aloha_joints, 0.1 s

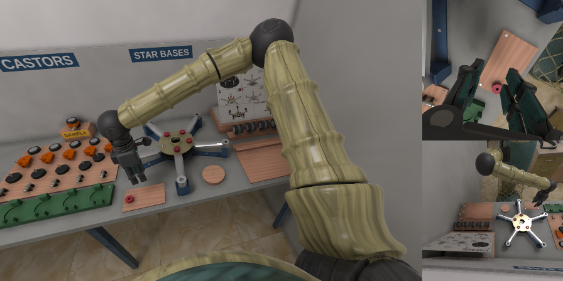R joints 115 21 64 115 -74 -67 -6, 603 58 102, 0 0 -100, -100 -1 0, 39. Torso joints 577. Base. Head -24 42. Camera 127 -35 625, 68 -30 -66, -40 -91 0
[2.015, 0.372, 1.119, 2.004, -1.293, -1.164, -0.098, 0.35, 0.577, 0.000, 0.000, 0.000, -0.417, 0.725]

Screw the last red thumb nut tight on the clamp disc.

[1.990, 0.319, 1.142, 2.000, -1.304, -1.160, -0.196, 0.35, 0.577, 0.000, 0.000, 0.000, -0.415, 0.725]
